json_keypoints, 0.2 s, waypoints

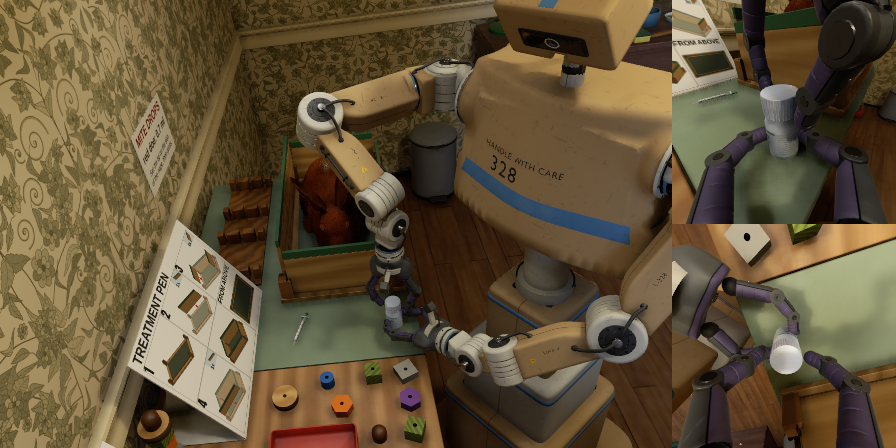R 292 -193 75, 0 0 -100, 57 -82 0, 46, tips 0 -31 146, 0 31 146. L 292 -188 30, 4 -96 -26, -100 -4 0, 28, tips 0 21 144, 0 -24 146. Base. Camera 850 468 984, -44 -66 -61, -78 62 -12
{"right": {"points": [292.2, -193.4, 195.4, 273.2, -166.2, 75.6, 310.3, -220.2, 75.3], "thumb": [0.0, -31.1, 146.2], "index": [0.0, 31.0, 146.4]}, "left": {"points": [287.6, -71.9, 61.0, 268.3, -188.7, 29.8, 316.6, -186.7, 29.9], "thumb": [0.0, 21.2, 144.3], "index": [0.0, -23.6, 145.7]}, "base": [0.0, 0.0, 0.000]}

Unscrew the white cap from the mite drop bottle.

{"right": {"points": [292.3, -193.3, 195.5, 275.9, -170.0, 75.6, 307.7, -216.2, 75.4], "thumb": [0.0, -25.9, 146.2], "index": [0.0, 26.0, 146.4]}, "left": {"points": [287.8, -71.8, 61.1, 275.8, -188.3, 29.8, 309.5, -186.9, 29.9], "thumb": [0.0, -19.8, 118.2], "index": [0.0, 33.3, 102.8]}}
